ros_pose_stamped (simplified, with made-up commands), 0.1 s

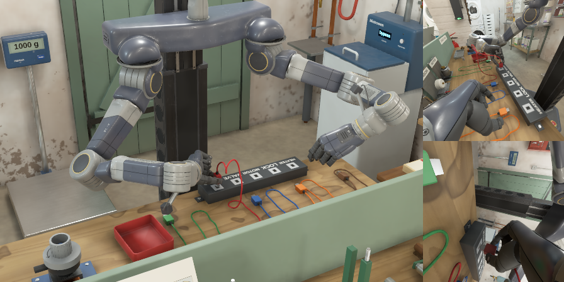R 340 -102 68, -4 86 -51, -100 -3 2, 8, tips 15 31 124, 15 62 126, 6 46 63, -10 43 56, -22 42 51. L 460 163 128, -52 0 -86, 0 100 0, 24, tips 15 -20 125, 15 -74 125, 6 -43 74, -10 -40 66, -21 -39 60. Base. Camera 1516 -717 900, -78 40 -48, 46 89 0
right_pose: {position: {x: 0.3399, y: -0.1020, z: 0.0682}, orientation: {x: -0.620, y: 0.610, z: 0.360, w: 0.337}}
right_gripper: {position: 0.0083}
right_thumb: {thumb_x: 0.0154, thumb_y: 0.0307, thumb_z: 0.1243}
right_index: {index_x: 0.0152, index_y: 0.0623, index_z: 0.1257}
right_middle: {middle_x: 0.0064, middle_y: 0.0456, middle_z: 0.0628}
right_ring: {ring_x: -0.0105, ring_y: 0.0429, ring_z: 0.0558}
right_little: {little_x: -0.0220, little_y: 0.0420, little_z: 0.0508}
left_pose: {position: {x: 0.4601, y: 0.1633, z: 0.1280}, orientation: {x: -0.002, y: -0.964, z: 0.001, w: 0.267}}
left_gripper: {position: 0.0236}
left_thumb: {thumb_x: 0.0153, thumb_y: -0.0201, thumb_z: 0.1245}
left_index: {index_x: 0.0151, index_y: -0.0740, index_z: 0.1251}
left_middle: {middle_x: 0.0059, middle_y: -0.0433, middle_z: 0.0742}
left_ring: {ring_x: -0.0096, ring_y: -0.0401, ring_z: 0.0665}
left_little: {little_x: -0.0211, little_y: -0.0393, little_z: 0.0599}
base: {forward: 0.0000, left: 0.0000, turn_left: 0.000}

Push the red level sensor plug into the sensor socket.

right_pose: {position: {x: 0.3398, y: -0.1022, z: 0.0640}, orientation: {x: -0.619, y: 0.611, z: 0.361, w: 0.336}}
right_gripper: {position: 0.0000}
right_thumb: {thumb_x: 0.0157, thumb_y: 0.0445, thumb_z: 0.1203}
right_index: {index_x: 0.0172, index_y: 0.0481, index_z: 0.1214}
right_middle: {middle_x: 0.0063, middle_y: 0.0452, middle_z: 0.0631}
right_ring: {ring_x: -0.0107, ring_y: 0.0432, ring_z: 0.0556}
right_little: {little_x: -0.0214, little_y: 0.0415, little_z: 0.0511}
left_pose: {position: {x: 0.4599, y: 0.1633, z: 0.1281}, orientation: {x: -0.002, y: -0.964, z: 0.001, w: 0.267}}
left_gripper: {position: 0.0239}
left_thumb: {thumb_x: 0.0154, thumb_y: -0.0197, thumb_z: 0.1245}
left_index: {index_x: 0.0150, index_y: -0.0741, index_z: 0.1251}
left_middle: {middle_x: 0.0058, middle_y: -0.0434, middle_z: 0.0743}
left_ring: {ring_x: -0.0097, ring_y: -0.0408, ring_z: 0.0661}
left_little: {little_x: -0.0209, little_y: -0.0393, little_z: 0.0600}
